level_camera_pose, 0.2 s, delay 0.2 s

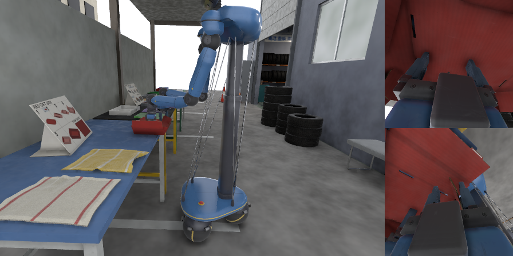R -235 383 1707, 0 100 0, 73 0 68, 48. L -290 417 1477, 0 100 0, 3 0 100, 94. Base. Camera 1232, 1 26 97, 100 -3 0
R441596677500600500573500568048 L428604619500600500503500600094 B500500500

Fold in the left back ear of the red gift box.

R440596674500600500565500576048 L428607619500600500503500600094
